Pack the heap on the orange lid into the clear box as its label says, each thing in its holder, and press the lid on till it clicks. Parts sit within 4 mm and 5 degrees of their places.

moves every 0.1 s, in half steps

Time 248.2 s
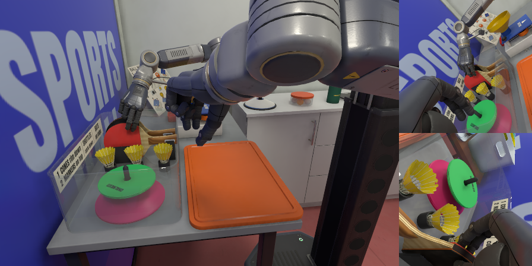C524 R437573433458591496510501401008t515536624i524559625m506559625r491540560l479539554e519520499 L496538337476593529539537415023t515472625i523434626m506433625r490460566l479461560e589520299

R492496500r500500497l500500498
R488498499
R488498499
R492498500r499501499l500501499
hold
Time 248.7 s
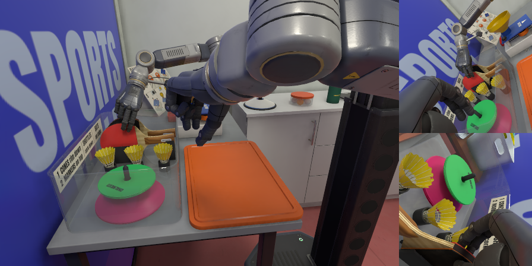C524 R433573433458591496510501401008t515536624i524559625m506559625r490540557l479540552e517519496 L496538337476593529539537415023t515472625i523434626m506433625r490460566l479461560e590520299

hold
Rr500501499l500501499
hold
R502498501t501510497i499496499m500495498
Rt501500500i500499500m500499500r500499501l500499501
Rt500498500i500501500m500501500
Rt500498500i500503500m500503500
Rt500497500i500504500m500504500
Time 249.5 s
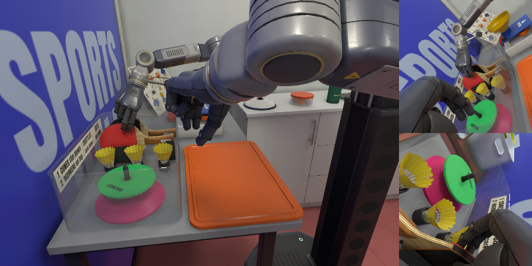C524 R433573433458591496510501401013t515533625i524561626m506561626r490540557l478540552e517519495 L496538337476593529538537415023t515472625i523434626m506433625r490460566l479461560e589520299

Rt500495500i500505500m500505500r500500502l501500502
Ri500502500m500503500r500500504l501499504
Rr500499504l500499503
Rr500501504
Rr500501503l500500502
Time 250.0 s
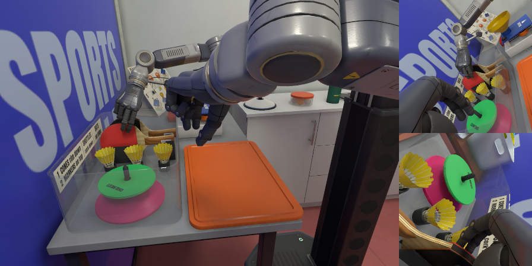C524 R433573433458591496510501401021t515529625i524565626m506565626r490540562l478539556e517519495 L496538337476593529539537415023t515472625i523434626m506433625r490460566l479461560e589520299

R508488502r500501503
R516470502
R519450499r500500502l501500502
R518434488
R515444485e493472510
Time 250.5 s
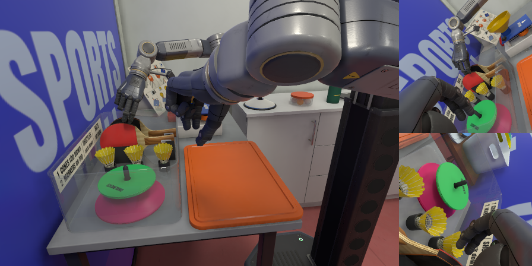C524 R436563432458591496510500401021t515529625i524565626m506565626r490541566l479539559e518516500 L496538337476593529538537415023t515472625i523434626m506433625r490460566l479461560e590520299

R509472492l500500501
hold
hold
hold
R498490499501520488500t500506500i500494500m500494500
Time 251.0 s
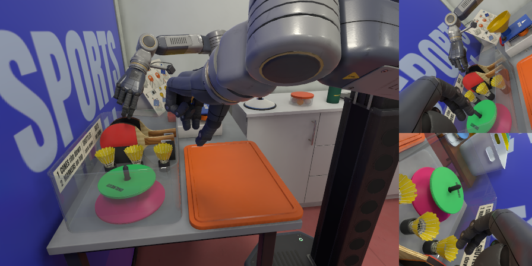C524 R437560430458591496510501401021t515529625i524565626m506565626r490541566l479539560e517514501 L496538337476593529539537415023t515472625i523434626m506433625r490460566l479461560e589520299

R495480496503542476500
R495478496506548473500t500506500i499494500m500494500
R496480501506548473500t500502499i499498499m500498499
R497482503505550474500t500507498i499496499m500496498r500500499l500500499e480458476
R497482503507552477500t500503500i500498500m500497500r500499500l501500500
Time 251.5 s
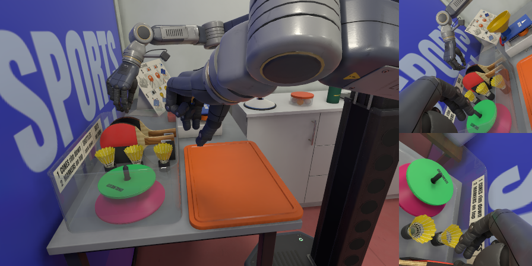C524 R436555430484598514468508406006t515536624i523557625m506558625r490541566l479539559e512504495 L496538337476593529539537415023t515472625i523434626m506433625r490460566l479461560e589520299

R496482505506552479500t500505498i500497499m500497499r500500499l500500499
R499484504506552481500t501511496i499494498m499495498r500500497l500500498
R498484506505554483500t500499501i500500501m500500501r500500501l500500501
R498484506502554484500i501502501l500500501
R498484506502554486500m500502501r500500502e493476473
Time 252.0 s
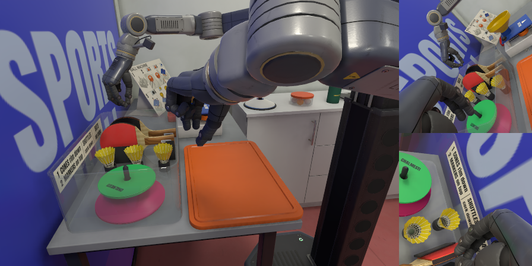C524 R436551432511597520429522433000t515540624i523555625m506555625r490540566l479539559e509496488 L496538337476593529539537415023t515472625i523434626m506433625r490460566l479461560e590520299

R500484508502554486500m500501500e492474471
R499482510501554488500t500499500e492476471
R501482511499554489500
R501476513497556489500
R501476511497552489500
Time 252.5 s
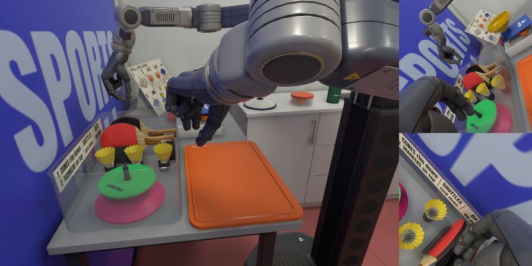C524 R436546433531595508408532478003t515538625i524555625m506556625r490540566l478539559e508490483 L496538337476593529539537415023t515472625i523434626m506433625r490460566l479461560e590520299

R502484509500530494500
R503494505501510498500
hold
hold
R482532476503508518500
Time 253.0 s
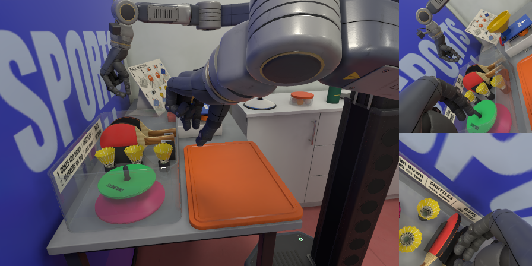C524 R436544434535594503407535491003t515538625i524555625m506556625r490540566l478539559e507489481 L496538337476593529538537415023t515472625i523434626m506433625r490460566l479461560e589520299

R462564450507518533500
R461574441506520543500e496528455
R462570445504518551500
R464570446499510556500
R468572445493504552500
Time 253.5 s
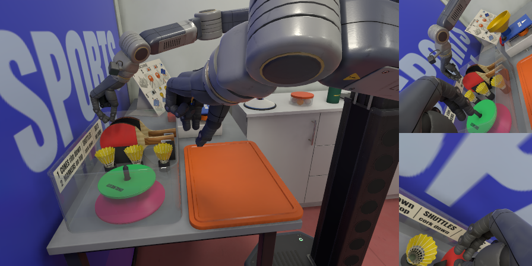C524 R423563419495600504400495507003t515538625i524556625m506556625r490540566l478539559e507497471 L496538337476593529539537415023t515472625i523434626m506433625r490460566l479461560e589520299

R478574454494500534500
R486570469498498516500
R494544486
hold
hold
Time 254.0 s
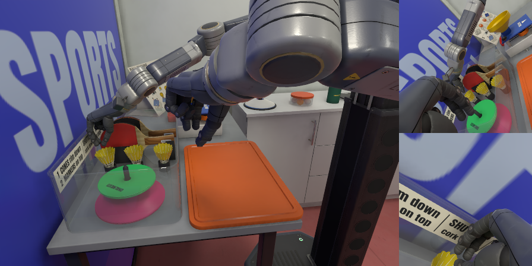C524 R418577411479598502402479507003t515538625i524556625m506556625r490540566l478539559e510507461 L496538337476593529539537415023t515472625i523434626m506433625r490460566l479461560e589520299

hold
hold
hold
R503498503
hold
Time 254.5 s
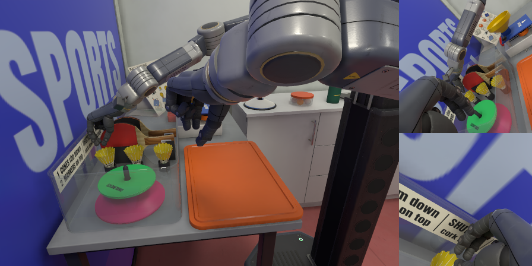C524 R418577412479598502402479507003t515538625i524556625m506556625r490540566l478539559e510507461 L496538337476593529539537415023t515472625i523434626m506433625r490460566l479461560e589520299

hold
R505512505
R505526505498502499500
R506532502
R506528502
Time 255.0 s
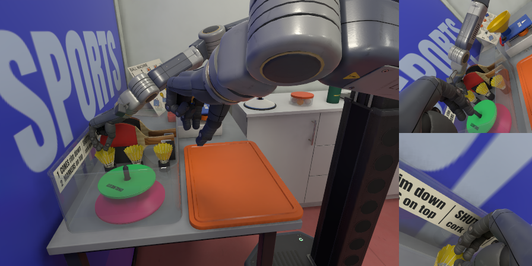C524 R419583412480598501402480508003t515538625i524556625m506556625r490540566l478539559e511510460 L496538337476593529538537415023t515472625i523434626m506433625r490460566l479461560e589520299

R505522505
R507514506
R510506509
R514500510e496492513
R512498510
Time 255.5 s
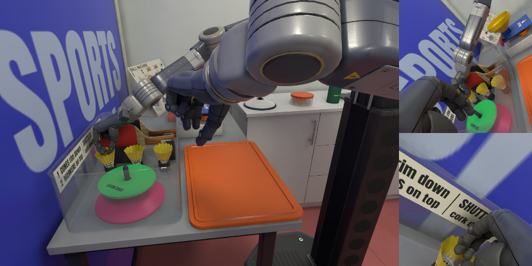C524 R420586414479598501402479508003t515538625i524556625m506556625r490540566l478539559e511511461 L496538337476593529538537415023t515472625i523434626m506433625r490460566l479461560e589520299

R509498505
R508498502
hold
hold
hold
R505498504
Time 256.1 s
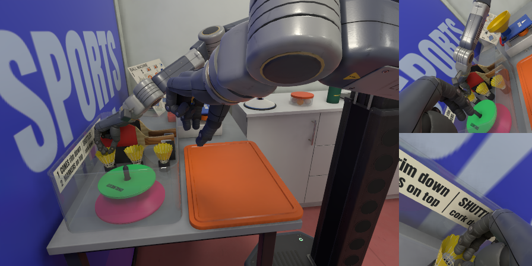C524 R421586414480598501402480508003t515538625i524556625m506556625r490540566l478539559e511510462 L496538337476593529539537415023t515472625i523434626m506433625r490460566l479461560e590520299

R507498504
R509498505
R510498503502500501500
R510498503
R510498503
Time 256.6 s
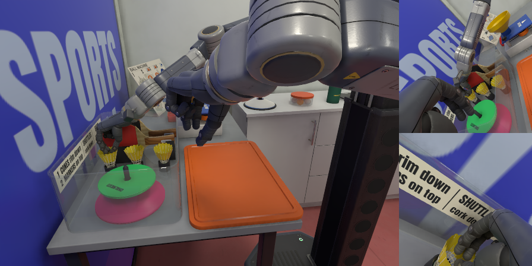C524 R423586414479598502402479507003t515538625i524556625m506556625r490540566l478539559e510510464 L496538337476593529538537415023t515472625i523434626m506433625r490460566l479461560e589520299

hold
hold
hold
R501498496
R500498492
R501498488
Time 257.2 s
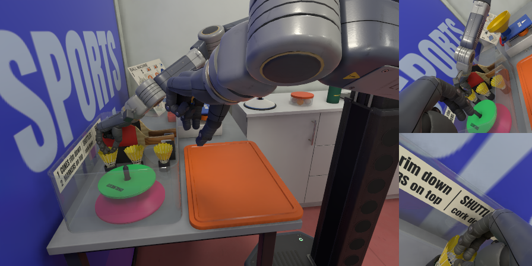C524 R423586413479598502402479508003t515538625i524556625m506556625r490540566l478539559e511510463 L496538337476593529539537415023t515472625i523434626m506433625r490460566l479461560e589520299

R501498488
R502498492498500499500
R504498493
R505498495
R507498498
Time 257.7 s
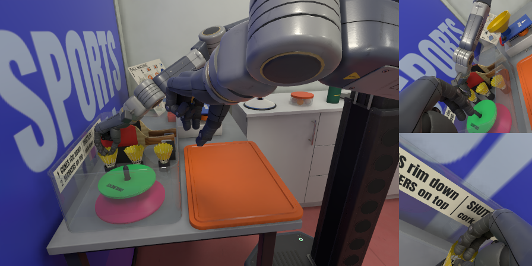C524 R423586410480598501402480508003t515538625i524556625m506556625r490540566l478539559e511511460 L496538337476593529539537415023t515472625i523434626m506433625r490460566l479461560e589520299

hold
hold
hold
R501498511
R497494518502498501500
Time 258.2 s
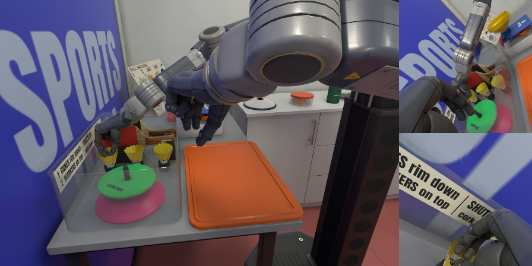C524 R423586410480598501402480508003t515538625i524556625m506556625r490540566l478539559e511510460 L496538337476593529538537415023t515472625i523434626m506433625r490460566l479461560e589520299

R498482514
R503470505
R503462503
R507462504500498500500
R529476506502482494500e493474548
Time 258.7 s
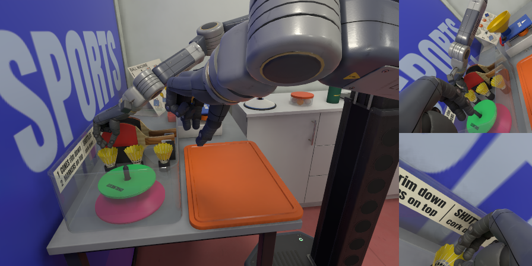C524 R423578412480598502402479506003t515538625i524556625m506556625r490540566l478539559e509506465 L496538337476593529538537415023t515472625i523434626m506433625r490460566l479461560e590520299

R551488510503464490500e494474577
R558496515501456490500e499482583
R556498516501454488500e506486574
R558498517501454488500e509488569
R560500517499456489500e511488563
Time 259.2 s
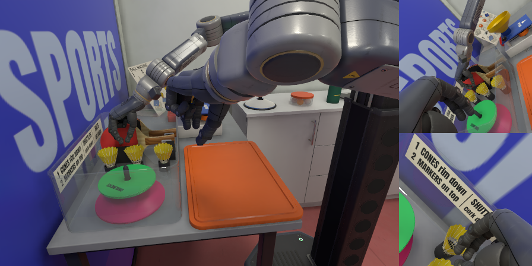C524 R437577415489599498406489467003t515538625i524556625m506556625r490540566l478539559e509501487 L496538337476593529538537415023t515472625i523434626m506433625r490460566l479461560e589520299

R540502513498474493500
R513498506499492498500
R504500501
hold
hold
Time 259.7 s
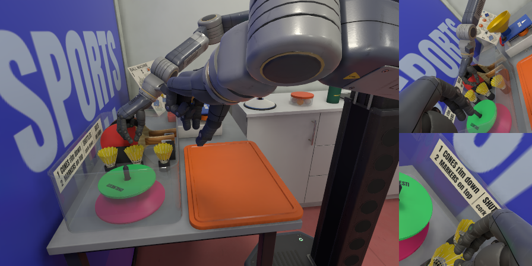C524 R442577416492600496410492457003t515538625i524556625m506556625r490540566l478539559e510500492 L496538337476593529539537415023t515472625i523434626m506433625r490460566l479461560e589520299

hold
R501514502
R501530502
R502534501
R504530501
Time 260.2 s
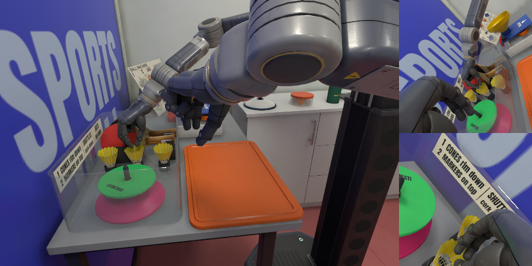C524 R442582416493600496410492457003t515538625i524556625m506556625r490540566l478539559e511503490 L496538337476593529539537415023t515472625i523434626m506433625r490460566l479461560e589520299

R507520498
R510510495
R513502491
R513500491
R510500495
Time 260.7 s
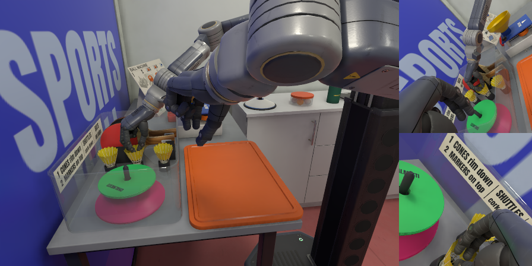C524 R444586414493600496410492457003t515538625i524556625m506556625r490540566l478539559e511506489 L496538337476593529538537415023t515472625i523434626m506433625r490460566l479461560e589520299

R507498496e496492493
Re496492493
R504498501
hold
hold
R504498501
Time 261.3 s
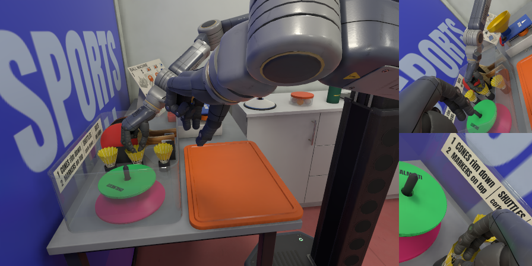C524 R445586413493600496410492457003t515538625i524556625m506556625r490540566l478539559e510505489 L496538337476593529538537415023t515472625i523434626m506433625r490460566l479461560e589520299

R506498500
R507498498
R507498498
R507498498
R507498498
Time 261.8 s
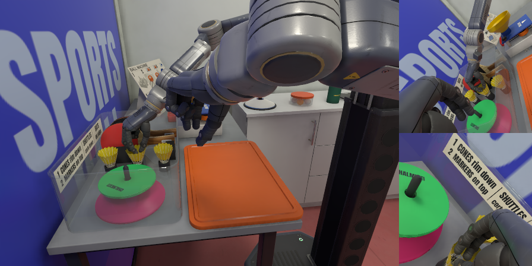C524 R446586412493600496410492457003t515538625i524556625m506556625r490540566l478539559e511505489 L496538337476593529538537415023t515472625i523434626m506433625r490460566l479461560e589520299

R506500500
R504500501
hold
hold
R497498510
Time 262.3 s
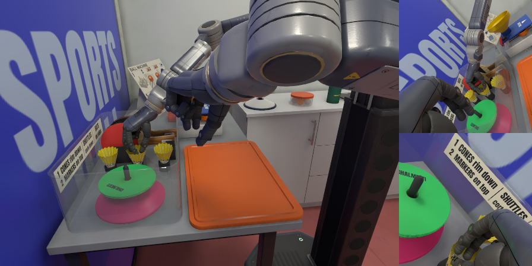C524 R447586412493600496410492457003t515538625i524556625m506556625r490540566l478539559e511505489 L496538337476593529538537415023t515472625i523434626m506433625r490460566l479461560e589520299

R493494517
R496482513500502500500
R500472506
R504464501
R508462500499498498500
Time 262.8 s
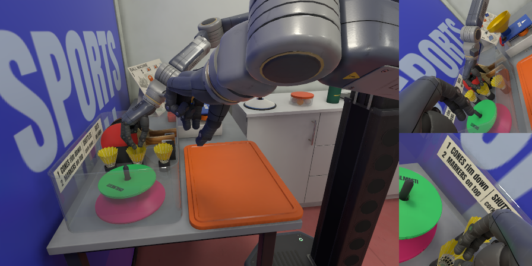C524 R446580414493600496410492457003t515538625i524556625m506556625r490540566l478539559e511502491 L496538337476593529538537415023t515472625i523434626m506433625r490460566l479461560e589520299

R532466499493488488500e502474521
R557476498490476478500e507478533
R560488501490466485500
R551498504493458494500
R543502508499456504500
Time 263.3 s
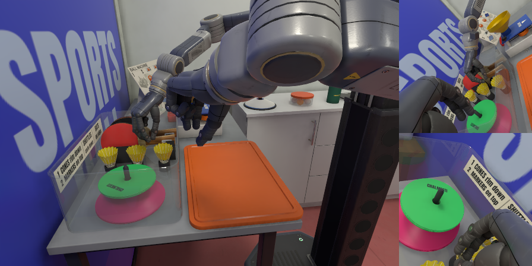C524 R458575414506599490423498437003t515538625i524556625m506556625r490540566l478539559e513500500 L496538337476593529538537415023t515472625i523434626m506433625r490460566l479461560e589520299

R540506507503456511500
R539508509506456514500e513516520
R539508509507460512500e512510518
R525504507506474508500
hold
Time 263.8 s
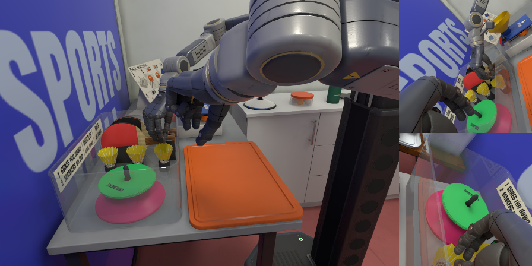C524 R467577416498600496450495413003t515538625i524556625m506556625r490540566l478539559e516503506 L496538337476593529538537415023t515472625i523434626m506433625r490460566l479461560e589520299

hold
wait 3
R502500501
hold
hold
hold
